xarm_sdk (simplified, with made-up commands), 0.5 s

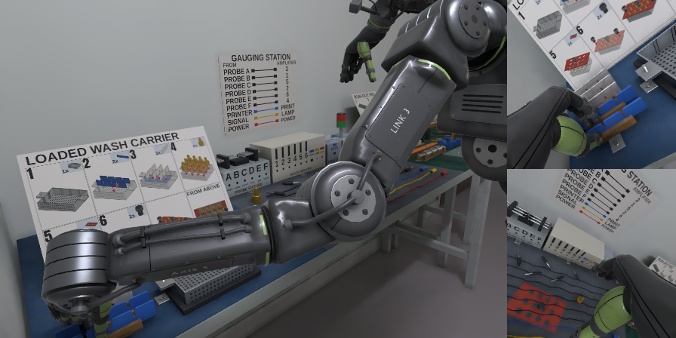R 424 51 363, 0 0 -100, 100 0 0, 96, tips 15 -12 123, 21 106 124, 4 106 125, -13 107 122, -28 104 102. L 148 774 36, 15 4 -99, -95 -26 -15, 10, tips 15 -34 125, 23 -59 126, 6 -59 125, -10 -40 66, -22 -39 60. Base. Camera -326 694 394, 89 -36 -29, -40 -92 -6
right.set_servo_cartesian([423.7, 51.2, 362.9, -179.9, 0.1, 90.0])
right.set_gripper_position(850)
right.move_thumb(15.0, -12.0, 123.1)
right.move_index(21.1, 105.6, 124.2)
right.move_middle(4.0, 106.3, 125.3)
right.move_ring(-12.5, 106.7, 121.6)
right.move_little(-28.1, 104.4, 102.2)
left.set_servo_cartesian([148.2, 774.1, 35.8, -171.1, 0.3, -75.0])
left.set_gripper_position(89)
left.move_thumb(14.7, -34.2, 124.5)
left.move_index(23.4, -59.3, 125.6)
left.move_middle(6.0, -59.2, 125.5)
left.move_ring(-10.0, -40.0, 66.5)
left.move_little(-21.6, -38.9, 59.9)
base.move(0.0, 0.0, 0.0)

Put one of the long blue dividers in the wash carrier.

right.set_servo_cartesian([423.6, 51.2, 362.9, -179.9, 0.1, 90.0])
left.set_servo_cartesian([148.0, 774.1, 35.5, -171.1, 0.2, -75.0])
left.set_gripper_position(2)
left.move_thumb(14.8, -42.0, 124.6)
left.move_index(23.5, -51.3, 125.8)
left.move_middle(6.0, -51.6, 125.6)
left.move_ring(-9.3, -40.1, 65.9)
left.move_little(-21.1, -39.7, 59.4)
base.move(-0.1, 0.0, 0.0)
